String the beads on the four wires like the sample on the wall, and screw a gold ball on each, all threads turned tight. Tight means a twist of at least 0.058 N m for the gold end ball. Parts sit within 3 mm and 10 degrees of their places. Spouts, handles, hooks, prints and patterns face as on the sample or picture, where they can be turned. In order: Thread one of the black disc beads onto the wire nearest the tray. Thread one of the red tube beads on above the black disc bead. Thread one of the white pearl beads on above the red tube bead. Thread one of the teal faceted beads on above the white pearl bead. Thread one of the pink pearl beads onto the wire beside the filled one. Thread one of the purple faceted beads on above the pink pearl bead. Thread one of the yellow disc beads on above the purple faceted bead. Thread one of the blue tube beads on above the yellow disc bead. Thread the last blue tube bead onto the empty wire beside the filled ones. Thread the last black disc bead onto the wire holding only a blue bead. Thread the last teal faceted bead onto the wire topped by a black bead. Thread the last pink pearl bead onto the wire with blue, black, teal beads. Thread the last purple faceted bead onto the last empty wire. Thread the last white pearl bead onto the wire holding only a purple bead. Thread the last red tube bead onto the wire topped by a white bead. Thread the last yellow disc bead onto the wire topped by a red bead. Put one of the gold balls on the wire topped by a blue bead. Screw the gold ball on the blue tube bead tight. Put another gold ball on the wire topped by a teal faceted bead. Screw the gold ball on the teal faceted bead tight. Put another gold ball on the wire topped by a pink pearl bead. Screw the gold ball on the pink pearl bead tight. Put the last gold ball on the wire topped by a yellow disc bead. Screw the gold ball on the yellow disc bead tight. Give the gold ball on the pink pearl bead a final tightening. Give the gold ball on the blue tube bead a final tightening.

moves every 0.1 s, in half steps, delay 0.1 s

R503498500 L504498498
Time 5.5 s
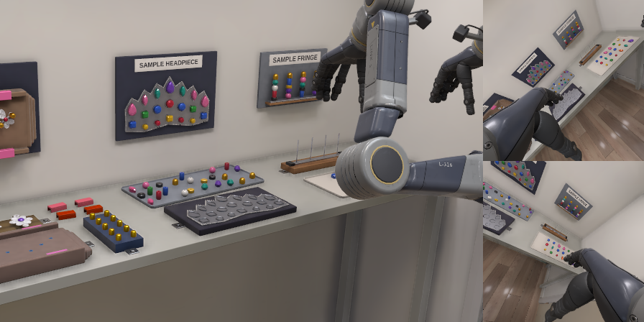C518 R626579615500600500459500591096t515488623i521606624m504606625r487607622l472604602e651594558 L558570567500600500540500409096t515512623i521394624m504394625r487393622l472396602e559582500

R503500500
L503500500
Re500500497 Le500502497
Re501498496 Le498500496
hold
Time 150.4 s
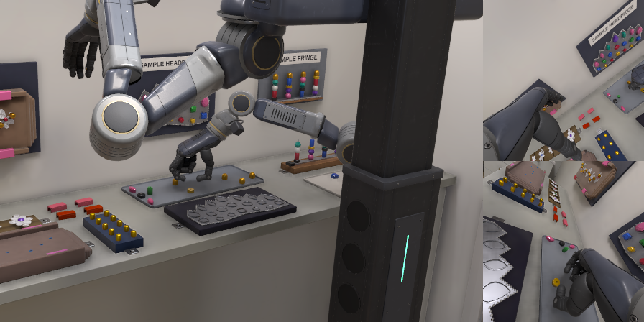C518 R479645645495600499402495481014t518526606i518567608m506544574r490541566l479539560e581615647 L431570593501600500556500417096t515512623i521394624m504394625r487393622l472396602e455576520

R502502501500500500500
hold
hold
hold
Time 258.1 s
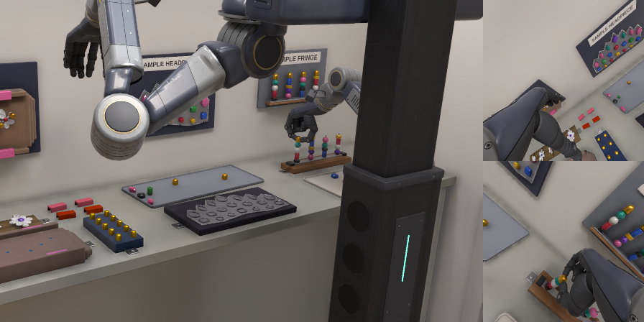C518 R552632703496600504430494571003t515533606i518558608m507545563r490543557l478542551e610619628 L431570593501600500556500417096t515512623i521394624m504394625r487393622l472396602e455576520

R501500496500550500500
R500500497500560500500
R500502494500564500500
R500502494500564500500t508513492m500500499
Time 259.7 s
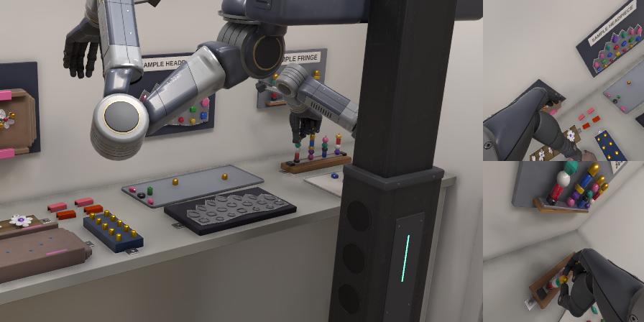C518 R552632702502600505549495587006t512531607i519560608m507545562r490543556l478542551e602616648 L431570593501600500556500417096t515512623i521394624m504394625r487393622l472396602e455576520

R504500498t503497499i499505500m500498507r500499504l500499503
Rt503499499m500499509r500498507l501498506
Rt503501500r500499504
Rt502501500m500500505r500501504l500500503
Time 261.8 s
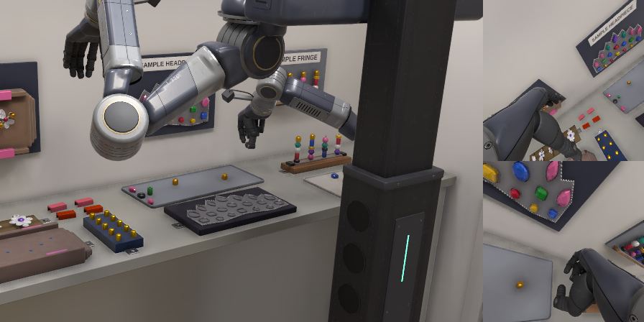C518 R511630680499600505467495594013t517527606i517567608m507543574r490540566l478539559e594612656 L431570593501600500556500417096t515512623i521394624m504394625r487393622l472396602e455576520

R417514453500448503500e469484524
R418516454500448503500e468482525
R417518456499448502500
R417520456499448502500
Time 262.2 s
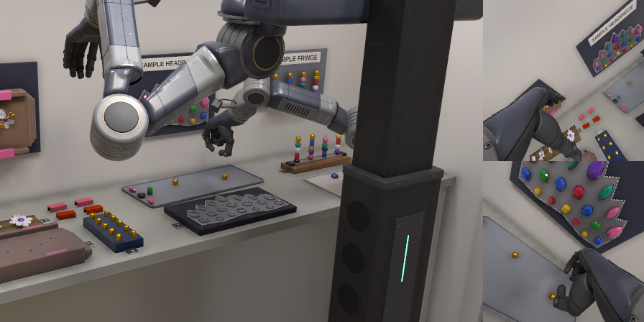C518 R492634670497600504432495573013t517527606i517567608m507543574r490540566l478539559e587608662 L431570593501600500556500417096t515512623i521394624m504394625r487393622l472396602e455576520

R417524456500450503500
R423526458500452503500
R436528464499460502500e460476513
R451530474499470502500e468480510
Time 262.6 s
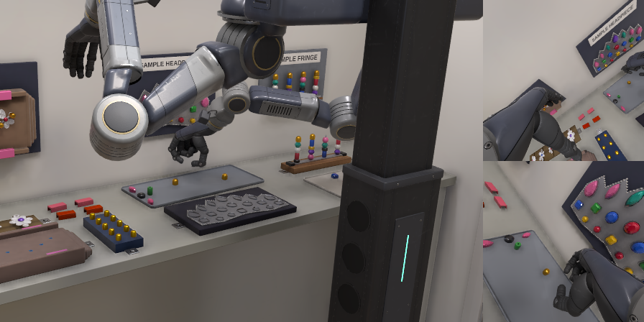C518 R474640660496600503410495543013t517527606i517567608m507543574r490540566l478539559e577603666 L431570593501600500556500417096t515512623i521394624m504394625r487393622l472396602e455576520

R472526487500482503500
R491518495500492503500
hold
hold
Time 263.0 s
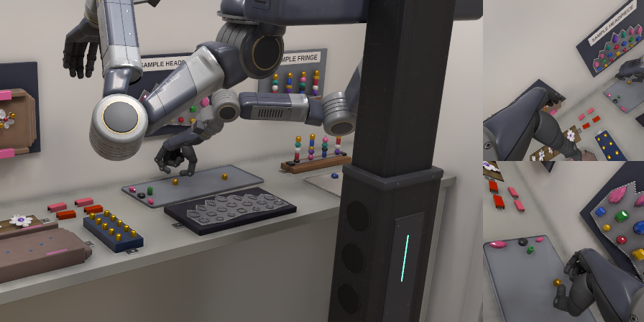C518 R468645657495600502405495532013t517527606i517567608m507543574r490540566l478539559e572601666 L431570593501600500556500417096t515512623i521394624m504394625r487393622l472396602e455576520

hold
hold
hold
R502510501
R502520504
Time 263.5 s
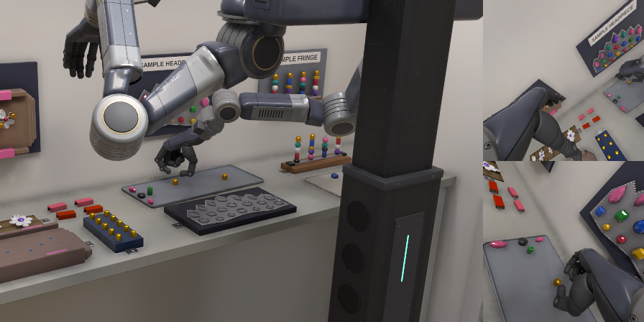C518 R468645657495600502405494532013t517527606i517567608m507543574r490540566l478539559e573601666 L431570593501600500556500417096t515512623i521394624m504394625r487393622l472396602e455576520

R503524503
R503522500t500504500i500496500
R503516500t500505500i500495500
hold
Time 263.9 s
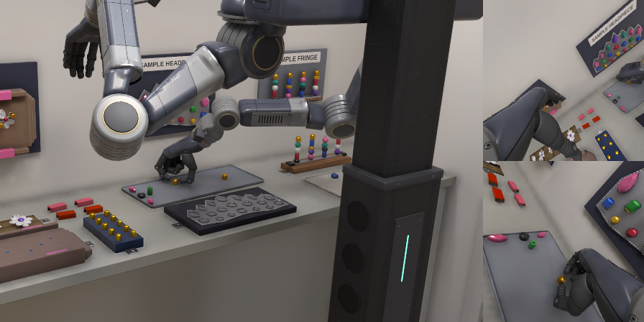C518 R468650658495600502405495532011t517528606i517565608m507543574r490540566l478539559e573602665 L431570593501600500556500417096t515512623i521394624m504394625r487393622l472396602e455576520

R501502498i501495500
Ri501495500
Rt501502500i501495500
R503498500t501499499i500499499
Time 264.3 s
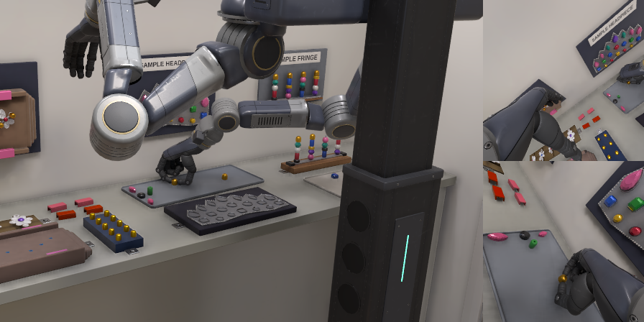C518 R468651658495600502405495532005t517532606i518560608m507543574r490540566l478539559e573603665 L431570593501600500556500417096t515512623i521394624m504394625r487393622l472396602e455576520

Rt500502498i500498498m500500498r500500498l501500499
Rm500500497r500500497l501500497
R503496500t500504499i500497499m500500497
R504480501m500500497r500500497
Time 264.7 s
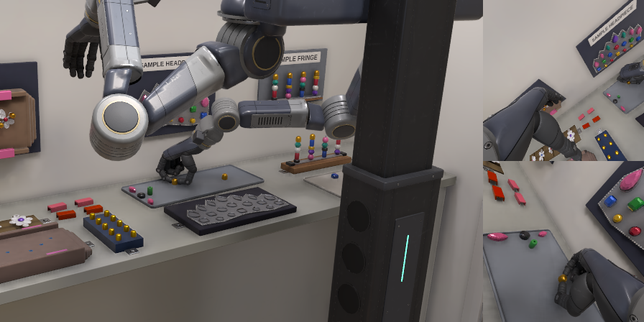C518 R468651658495600502405495532004t518532605i518559607m507543572r490540564l479540557e573603665 L431570593501600500556500417096t515512623i521394624m504394625r487393622l472396602e455576520

R512460505i500496499m500500497r500500497l500500498
R536446520500494500500i501495498m500500497l500500498e530492523
R564440536498488499500m500500497r500500497l500500498e558492531
R586446547498484499500t500503499m500500497l500501498e580498526
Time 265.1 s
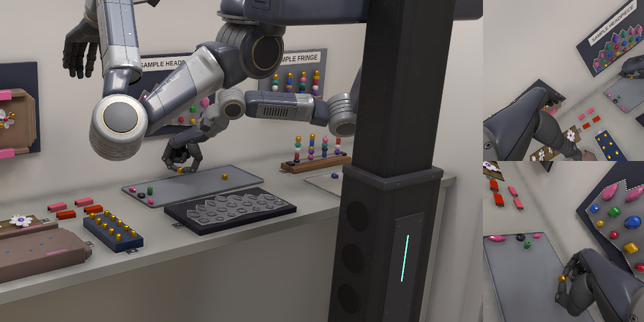C518 R473642661495600502405495529003t518533606i518559608m507543568r490540561l479540555e576602667 L431570593501600500556500417096t515512623i521394624m504394625r487393622l472396602e455576520

R595456552500482500500e589500518
R598466554500482500500m500501498r500501498l500501498e592498512
R600472556498480499500e591494507
R600476556498480499500e590490502
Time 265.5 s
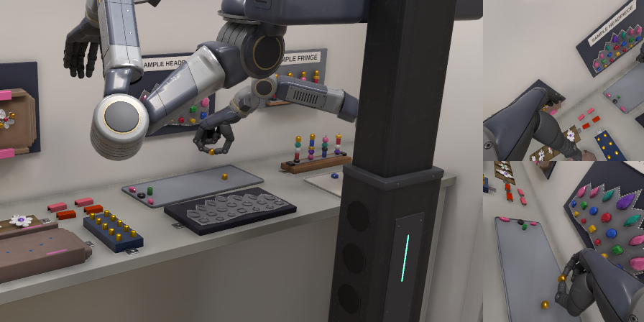C518 R493633673494600501402494517003t518533606i518559608m507544565r490541559l478541553e596602671 L431570593501600500556500417096t515512623i521394624m504394625r487393622l472396602e455576520

R601478557498480499500r500501499e586486497
R604482557498480499500e582484493
R604482557500480500500e574482490
R601484557500480500500e566482487
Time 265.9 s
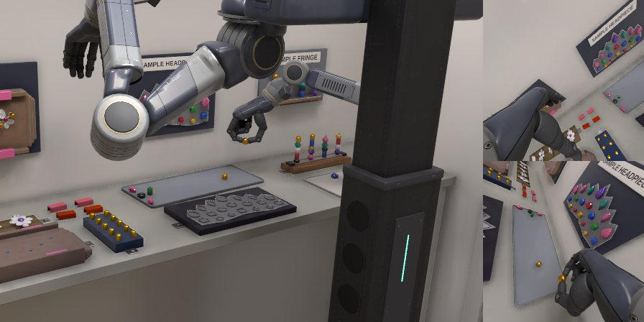C518 R515629685495600500400495502004t518533606i518559608m507544565r490542558l478541552e615599671 L431570593501600500556500417096t515512623i521394624m504394625r487393622l472396602e455576520

R601486557500480500500e557480488
R603490558498482499500e550480490
R603490558498482499500e543478492
R601492557500480500500e537476497
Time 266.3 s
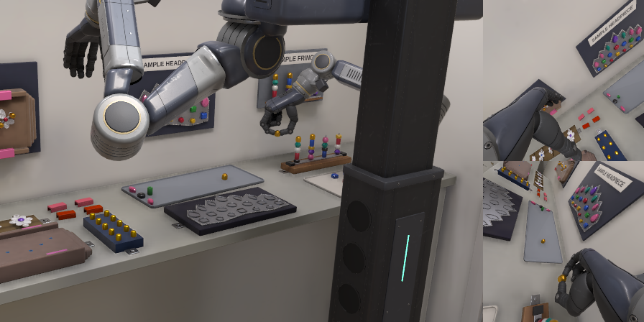C518 R538626698495600499401495487004t518533606i518559608m507544565r490542558l478541552e629595667 L431570593501600500556500417096t515512623i521394624m504394625r487393622l472396602e455576520

R601494557500480500500
R601496557500480500500
R597498553501482498500
R582500546501484498500e514472514
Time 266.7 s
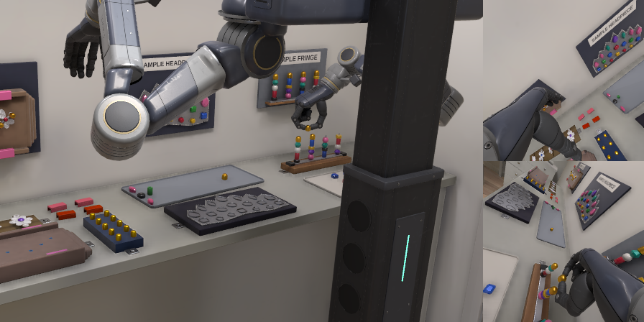C518 R560625711494600498404494472004t518533606i518559608m507544565r490542557l478541552e636591666 L431570593501600500556500417096t515512623i521394624m504394625r487393622l472396602e455576520

R564502536500488497500e510474516
R540506521498492499500e504484511
R521506510500496500500
hold
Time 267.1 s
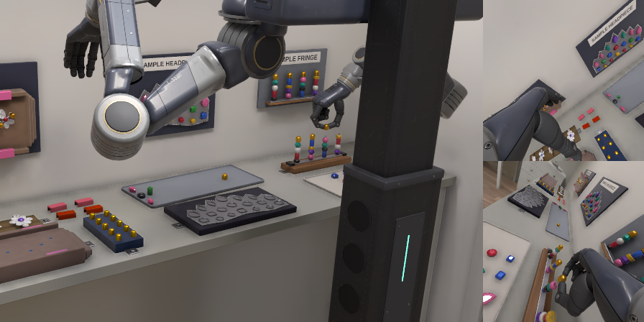C518 R572626718495600497407494465004t518533606i518559608m507544565r490542557l478541552e638586669 L431570593501600500556500417096t515512623i521394624m504394625r487393622l472396602e455576520

R503500500501500498500
hold
hold
hold
R498510499t500504498i501495498m500500499r499501499
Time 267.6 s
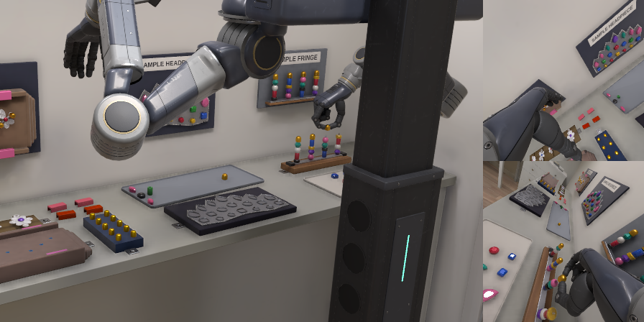C518 R572626719495600498407495464004t518533606i518559608m507544565r490542557l478541552e638586669 L431570593501600500556500417096t515512623i521394624m504394625r487393622l472396602e455576520

R497522500l500501499
R499524502m500501498
R500518500500504500500r500501499
R501510498500530500500
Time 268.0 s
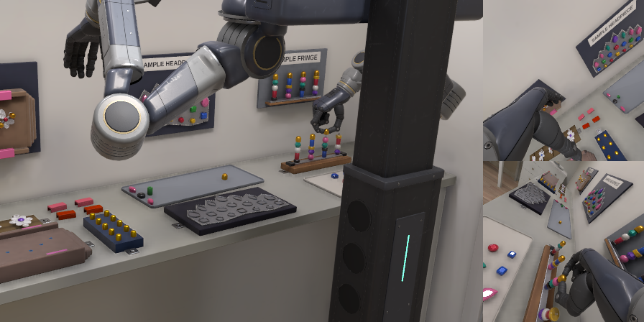C518 R572630719495600498407495464004t518533606i519559608m507544564r490542557l478542551e637587669 L431570593501600500556500417096t515512623i521394624m504394625r487393622l472396602e455576520

R504502498502560501500
R504502498500584500500e526542423
R505502497498600499500
R505502497500608500500
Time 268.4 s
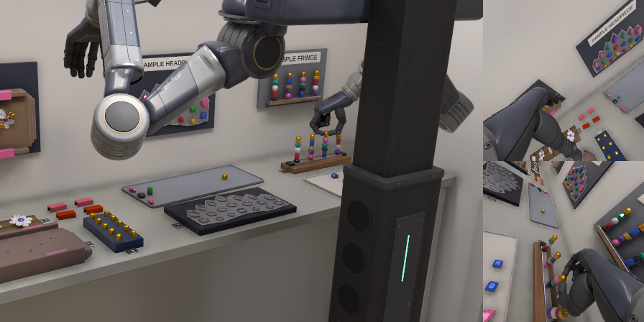C518 R572631719495600500400495504004t517533606i519559608m507545563r490543556l478542551e641594658 L431570593501600500556500417096t515512623i521394624m504394625r487393622l472396602e455576520

R504502495500608500500
R502502494500606500500
R501500496500604500500
R501500496501604498500
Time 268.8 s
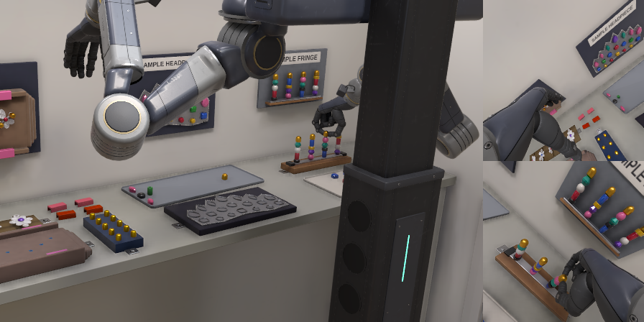C518 R574631719497600503435496576004t517533606i519559608m507545563r490543556l478542551e637606640 L431570593501600500556500417096t515512623i521394624m504394625r487393622l472396602e455576520

R501500496501604498500
R500502494501606498500e429524521
R501502493500608500500t501503498
R500502494500598500500t500501499i500498499e456492570
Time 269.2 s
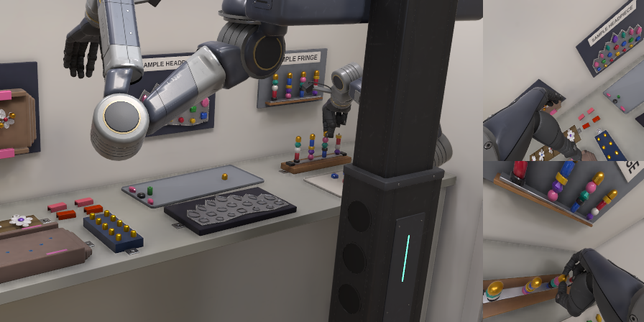C518 R574631718500600505508495600004t517533606i519559608m507545563r490543556l478542551e621615638 L431570593501600500556500417096t515512623i521394624m504394625r487393622l472396602e455576520

R500500494500580497500t500499500i500501500
R500500497500550497500t500498500i500502500
Rt500496502i500503500
Rt500495501i500504500
